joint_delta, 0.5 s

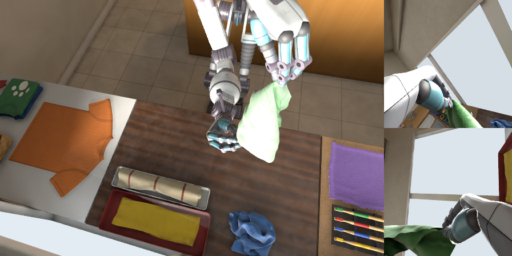R joints 37 -23 -13 99 -47 7 142, 779 126 1099, 45 65 61, 83 -56 -1, 0, tips 22 49 153, 31 65 155, 5 59 154. L joints 153 33 -94 99 58 -115 92, 766 181 1421, 30 30 -91, -64 -65 -42, 0, tips 20 -50 154, 25 -68 156, 5 -61 154. Torso joints 435. Base. Camera 1101 118 1812, -42 -17 -89, -26 96 -7

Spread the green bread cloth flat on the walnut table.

R500500500500500500500501t503529488i498480491m502491495 Lt505467486i504524490m502509495 B500500500
